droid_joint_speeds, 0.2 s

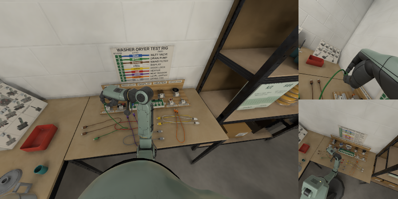R joints 16 25 133 66 -99 -16, 553 103 1115, 29 51 -81, 53 62 58, 1, tips 19 42 148, 21 71 149, 8 54 76, -14 51 67. Torso joints 565. Base. Head -17 46. Camera 107 -23 1547, 67 -20 -72, -29 -96 0

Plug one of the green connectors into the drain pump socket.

[0.12, 0.19, -0.04, 0.06, -0.01, 1.37, 1.00, 0.000, 0.000, 0.000, 0.000, 0.000, 0.000, 0.000, 0.000, 0.000, 0.000, 0.000, 0.000, 0.000, 0.000, 0.000, 0.00, 0.00, 0.00]
